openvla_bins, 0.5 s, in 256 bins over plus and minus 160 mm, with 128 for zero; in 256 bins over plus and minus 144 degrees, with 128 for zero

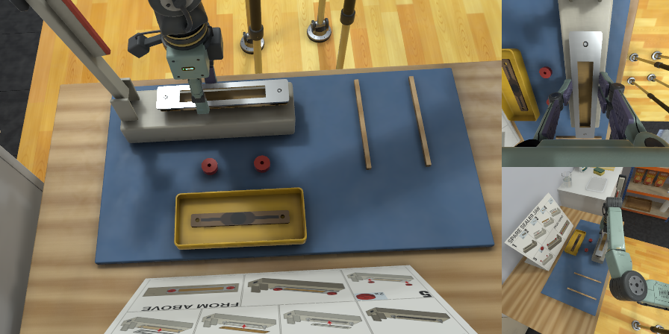R -80 -125 801, 7 41 91, -3 -91 42, 43. Camera 1580, -6 -41 -91

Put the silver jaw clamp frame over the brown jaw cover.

128 130 132 128 128 128 79
